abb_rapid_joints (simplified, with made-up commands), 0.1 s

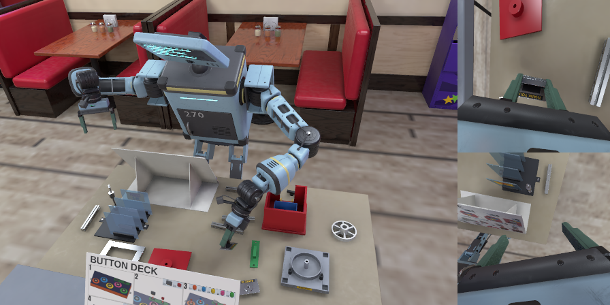R joints 104 80 -48 127 103 -106 23, 375 -372 346, 16 7 -98, 42 -91 0, 110. L joints 97 47 -87 87 78 -46 -62, 627 229 84, 40 -35 -84, -88 12 -47, 44. Torso joints 416. Base. Camera 1412 492 1074, -78 -23 -58, -25 97 -5
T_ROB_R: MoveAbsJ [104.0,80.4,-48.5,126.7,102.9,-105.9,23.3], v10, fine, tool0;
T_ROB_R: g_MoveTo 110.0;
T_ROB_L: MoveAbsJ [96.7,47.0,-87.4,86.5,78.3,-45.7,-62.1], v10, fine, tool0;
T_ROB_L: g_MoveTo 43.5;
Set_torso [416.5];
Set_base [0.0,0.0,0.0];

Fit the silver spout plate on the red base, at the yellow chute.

T_ROB_R: MoveAbsJ [104.1,80.4,-48.5,126.7,102.9,-105.9,23.3], v10, fine, tool0;
T_ROB_L: MoveAbsJ [99.3,51.7,-91.2,94.0,67.4,-42.6,-66.4], v300, fine, tool0;
T_ROB_L: g_MoveTo 33.6;
Set_base [0.0,0.1,0.0];
